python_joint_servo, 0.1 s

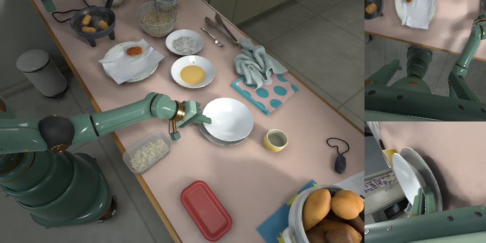R joints 43 -1 13 43 -32 -41 145, 690 -368 32, 70 -42 -57, -47 32 -82, 4. L joints 125 6 -95 80 -96 115 -144, 411 -24 423, 0 0 -100, 0 -100 0, 110. Torso joints 435. Camera 385 -633 697, 30 41 -86, 82 -58 1
right.servo_j([0.759, -0.013, 0.218, 0.759, -0.561, -0.710, 2.530])
right.gripper.move(0.004)
left.servo_j([2.185, 0.104, -1.666, 1.404, -1.679, 1.999, -2.511])
left.gripper.move(0.110)
torso.move(0.435)

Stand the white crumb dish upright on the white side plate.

right.servo_j([0.758, -0.012, 0.219, 0.761, -0.557, -0.711, 2.526])
right.gripper.move(0.016)
